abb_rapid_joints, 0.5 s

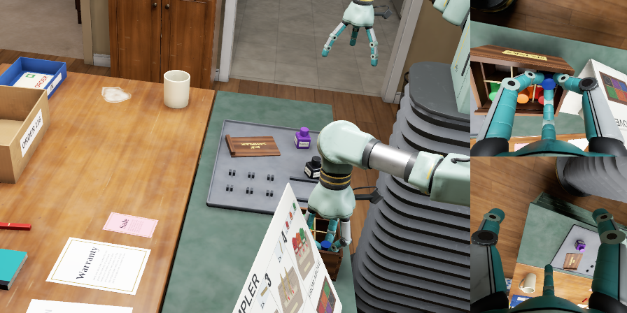R joints 99 43 -82 127 -117 120 134, 380 -173 1021, 0 0 -100, 0 100 0, 142, tips 0 -82 147, 71 41 147, -71 41 147. L joints 58 84 -67 109 -134 109 129, 345 511 869, -10 9 -99, -75 65 13, 17, tips 0 16 146, 14 -8 146, -15 -9 146. Torso joints 344. Base. Camera 394 1377 1635, 15 -81 -56, -96 -25 10
T_ROB_R: MoveAbsJ [99.2,43.3,-82.5,126.8,-117.0,119.6,134.3], vmax, fine, tool0;
T_ROB_R: g_MoveTo 142.1;
T_ROB_R: Set_thumb [0.0,-81.8,146.7];
T_ROB_R: Set_index [70.7,40.8,146.7];
T_ROB_R: Set_middle [-70.7,40.8,146.7];
T_ROB_L: MoveAbsJ [58.2,84.0,-67.2,109.4,-133.8,109.3,129.3], vmax, fine, tool0;
T_ROB_L: g_MoveTo 17.2;
T_ROB_L: Set_thumb [0.0,16.2,145.9];
T_ROB_L: Set_index [14.1,-8.4,145.8];
T_ROB_L: Set_middle [-14.7,-8.5,146.3];
Set_torso [344.0];
Set_base [0.0,0.0,0.0];

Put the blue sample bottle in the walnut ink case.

T_ROB_R: MoveAbsJ [99.2,43.2,-82.5,126.7,-117.0,119.6,134.3], vmax, fine, tool0;
T_ROB_L: MoveAbsJ [58.0,83.5,-67.4,109.2,-134.5,109.5,129.5], vmax, fine, tool0;
T_ROB_L: g_MoveTo 2.3;
T_ROB_L: Set_thumb [0.0,-3.5,135.2];
T_ROB_L: Set_index [-9.6,5.5,129.1];
T_ROB_L: Set_middle [11.2,7.2,128.4];
Set_base [-0.1,-0.1,0.0];
